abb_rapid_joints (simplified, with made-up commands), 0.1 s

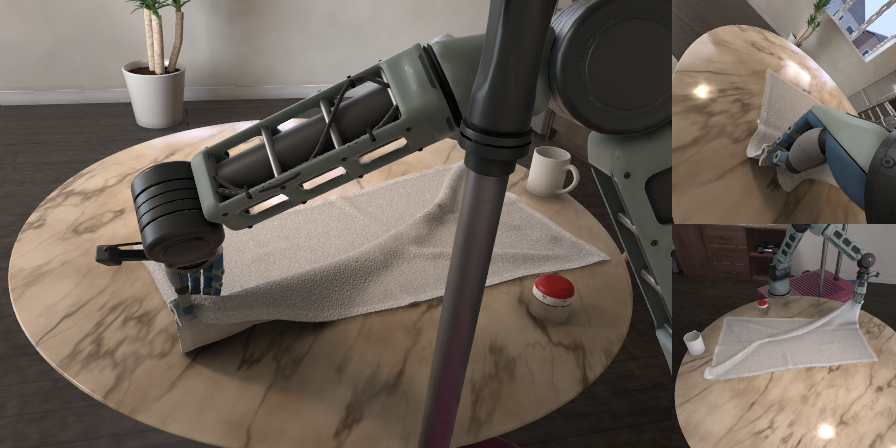R joints -89 27 27 96 -57 62 103, 131 583 857, 0 -1 -100, 78 63 0, 1, tips 13 29 105, 18 43 106, 4 42 107, -11 38 102, -23 40 92. Camera -310 122 1337, 75 43 -50, 52 -85 5
MoveAbsJ [-89.4,27.4,27.3,96.0,-56.5,62.2,103.2], v10, fine, tool0;
g_MoveTo 1.2;
Set_thumb [12.9,28.7,104.9];
Set_index [17.8,42.9,105.7];
Set_middle [3.5,42.1,106.7];
Set_ring [-10.9,38.1,101.9];
Set_little [-22.8,40.0,92.0];

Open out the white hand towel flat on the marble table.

MoveAbsJ [-91.1,28.0,27.0,99.2,-58.3,60.3,107.1], v200, fine, tool0;
g_MoveTo 0.0;
Set_thumb [17.5,64.6,85.4];
Set_index [15.1,23.3,95.2];
Set_middle [4.4,28.8,99.2];
Set_ring [-10.8,37.7,101.7];
Set_little [-22.6,39.8,91.9];
